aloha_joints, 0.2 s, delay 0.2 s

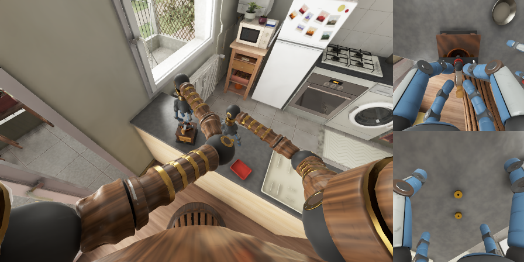R joints 55 47 -94 95 47 -90 75, 636 -240 988, 0 0 -100, 82 -57 0, 165, tips 0 -94 184, 118 0 176, 0 90 184, -117 0 176. L joints -60 66 86 87 -65 -93 95, 712 45 1142, -1 0 -100, 50 -86 -1, 33, tips 0 26 179, 27 0 179, 0 -27 179, -27 0 179. Torso joints 632. Base. Camera 110 -7 1864, 56 -2 -83, -4 -100 0
[-1.055, 1.143, 1.497, 1.517, -1.141, -1.617, 1.663, 0.17, 0.000, 0.026, 0.179, 0.027, 0.000, 0.179, 0.000, -0.027, 0.179, -0.027, 0.000, 0.179, 0.967, 0.820, -1.642, 1.650, 0.818, -1.570, 1.317, 0.84, 0.000, -0.094, 0.184, 0.118, 0.000, 0.176, 0.000, 0.090, 0.184, -0.117, 0.000, 0.176, 0.632, 0.000, 0.000, 0.000]

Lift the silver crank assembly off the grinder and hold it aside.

[-1.054, 1.143, 1.497, 1.516, -1.140, -1.616, 1.663, 0.17, 0.000, 0.027, 0.179, 0.027, 0.000, 0.178, 0.000, -0.027, 0.178, -0.027, 0.000, 0.179, 0.967, 0.820, -1.642, 1.650, 0.818, -1.570, 1.317, 1.00, 0.000, -0.107, 0.179, 0.110, 0.000, 0.179, 0.000, 0.109, 0.179, -0.109, 0.000, 0.179, 0.632, 0.000, 0.000, 0.000]
